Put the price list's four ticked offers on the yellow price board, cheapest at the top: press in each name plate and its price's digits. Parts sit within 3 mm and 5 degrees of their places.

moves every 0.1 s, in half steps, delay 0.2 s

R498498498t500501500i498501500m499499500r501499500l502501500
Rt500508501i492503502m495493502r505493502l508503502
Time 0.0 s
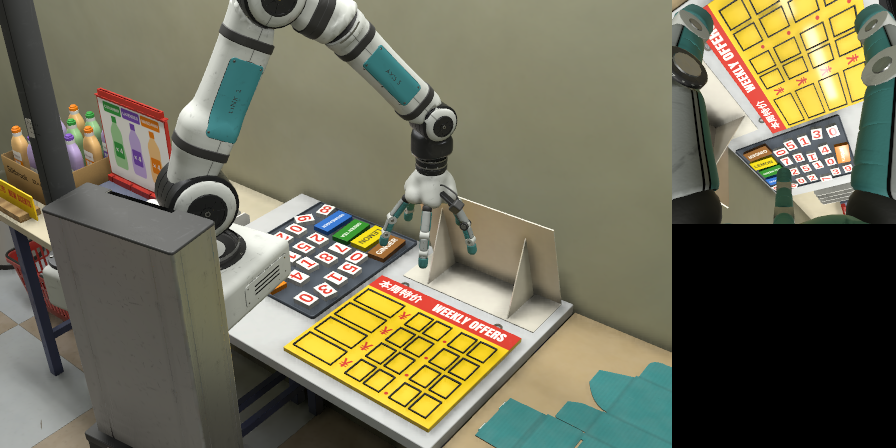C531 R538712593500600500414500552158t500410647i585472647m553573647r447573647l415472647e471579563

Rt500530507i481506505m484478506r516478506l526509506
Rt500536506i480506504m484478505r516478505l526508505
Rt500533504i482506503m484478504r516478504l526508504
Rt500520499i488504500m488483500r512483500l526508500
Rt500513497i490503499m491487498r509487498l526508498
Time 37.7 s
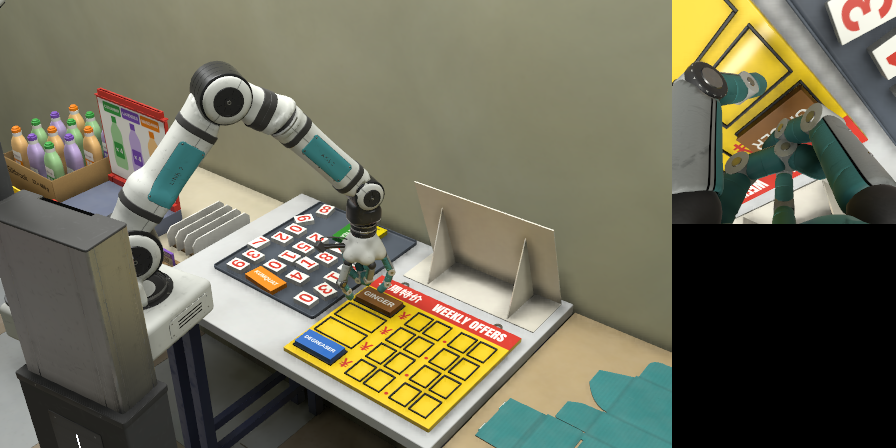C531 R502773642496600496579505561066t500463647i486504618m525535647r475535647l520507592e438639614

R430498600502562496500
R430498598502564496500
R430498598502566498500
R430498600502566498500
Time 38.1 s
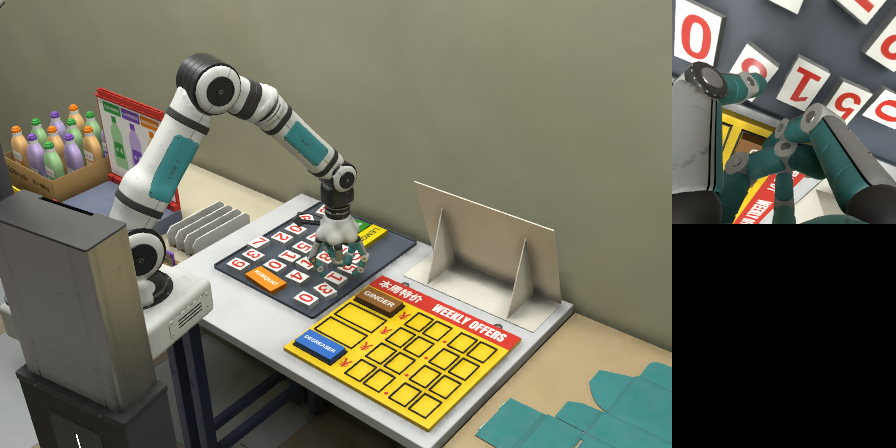C531 R488774663498600497597503524066t500463647i486504618m525535647r475535647l520507592e432638622

R430498600502566498500
R430496598504564498500
R431498594504558498500
R437498589502550500500
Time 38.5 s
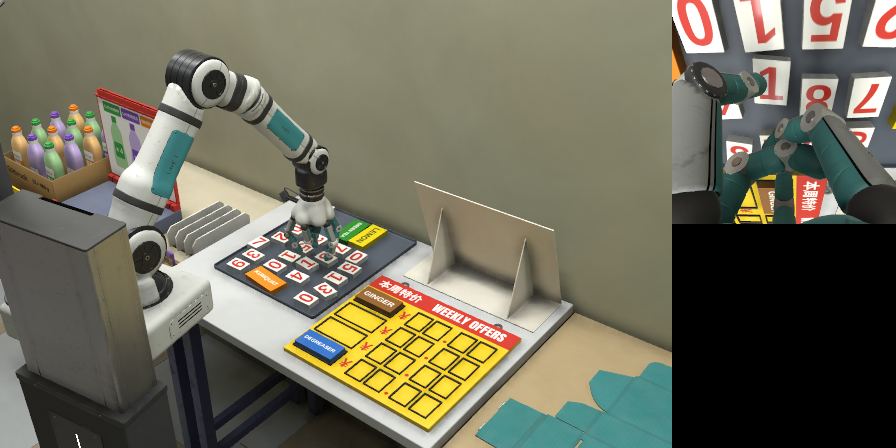C531 R473773685499600498597500476066t500463647i486504618m525535647r475535647l520507592e425640632

R446500578502540500500
R454506563502530500500
R468514544502520500500
R480522524502512500500
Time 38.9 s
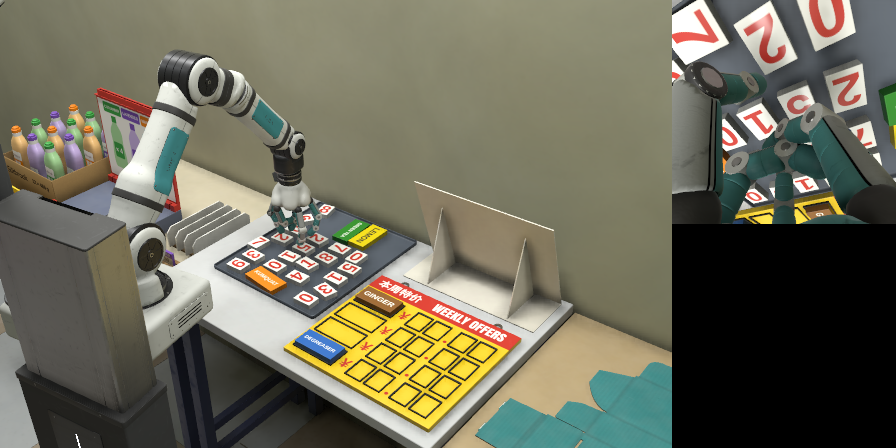C531 R460774704500600499583499445066t500463647i486504618m525535647r475535647l520507592e421643640

R493516509502506500500
hold
hold
hold
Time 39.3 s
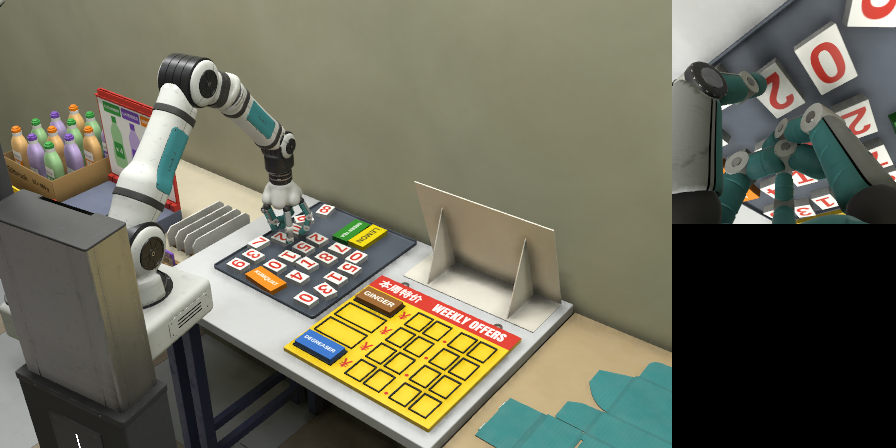C531 R457777709500600499578499438066t500463647i486504618m525535647r475535647l520507592e420646643

hold
hold
R502498498
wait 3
Rt500488500m492488500r508488500
hold
Rm492488500r508488500
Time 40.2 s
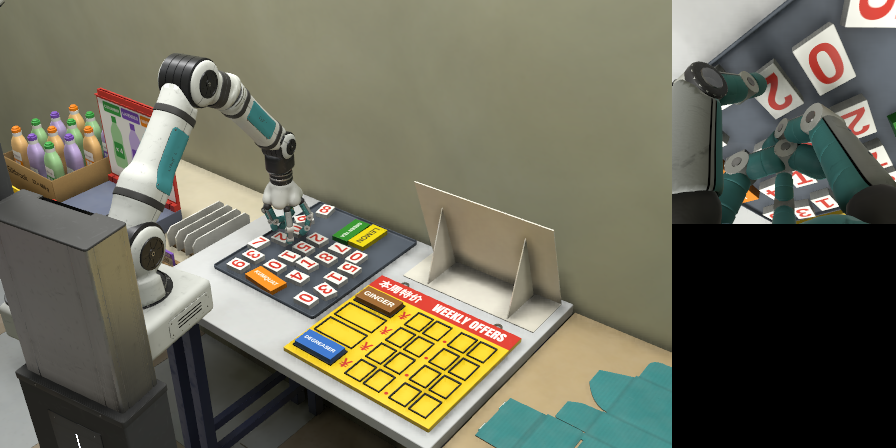C531 R457777709500600500579500438066t500463647i486504618m525535647r475535647l520507592e420646643

Rm495493500
hold
hold
hold
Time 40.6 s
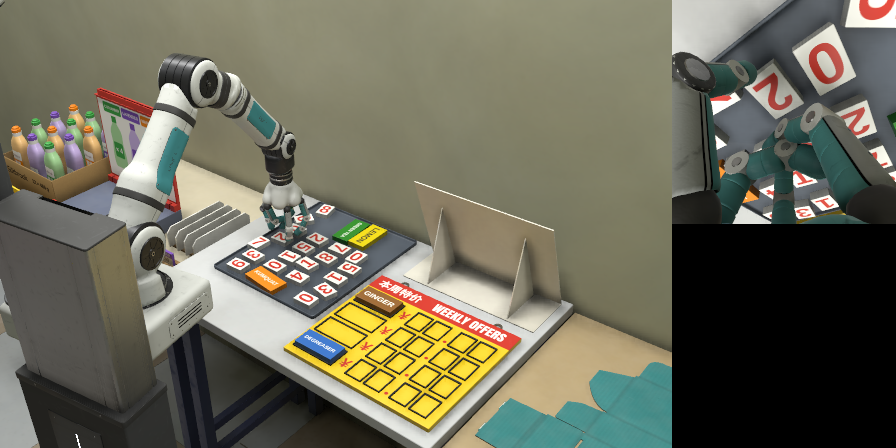C531 R457777709500600500579500438054t500451647i486504618m516522647r484522647l520507592e420646643

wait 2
R500508496
R500520496
R500526496
R500522498
